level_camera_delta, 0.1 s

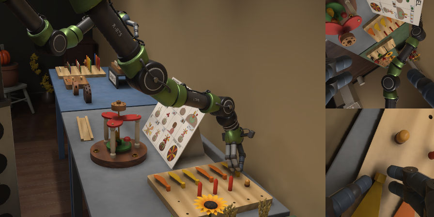R 297 626 1217, 14 89 -44, -62 -27 -74, 20, tips 0 -19 146, 12 18 146, -12 18 147. L -145 235 1616, 35 62 -70, 83 -55 -6, 70, tips 0 44 145, 12 -43 146, -12 -43 146. Base. Camera 685, 1 32 95, 100 -3 0

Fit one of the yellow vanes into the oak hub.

R503510494500500500499t500500501i500500500m500499500 L500500500500500500501t500501500i500500500m500500500 B500500500
